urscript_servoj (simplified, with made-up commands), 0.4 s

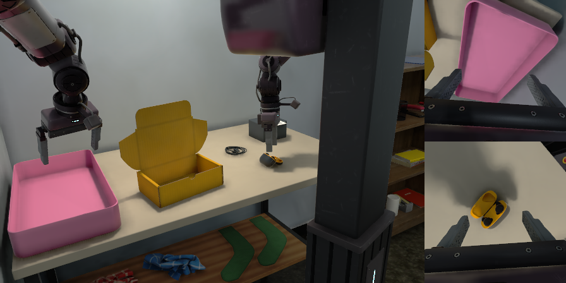R joints 61 63 -107 100 -52 -13 95, 324 -302 75, -11 7 -99, -46 88 11, 89. L joints -3 83 -23 120 -46 -29 109, 425 350 221, 42 0 -91, 0 100 0, 110. Torso joints 931. Base. Camera -373 616 500, 70 -63 -33, -68 -73 -5
right: servoj([1.0660, 1.1069, -1.8658, 1.7509, -0.9104, -0.2237, 1.6533])
right: rq_move(49)
left: servoj([-0.0471, 1.4555, -0.3999, 2.1027, -0.8012, -0.4979, 1.8947])
left: rq_move(0)
set_torso([0.931])
set_base([0.000, 0.000, 0.0000])

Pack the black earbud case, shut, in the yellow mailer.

right: servoj([1.1440, 0.7279, -1.9773, 1.6371, -1.2641, -0.4464, 1.4490])
left: servoj([-0.0497, 1.4601, -0.4000, 2.1056, -0.7967, -0.4971, 1.8961])
set_base([0.000, 0.000, -0.0001])
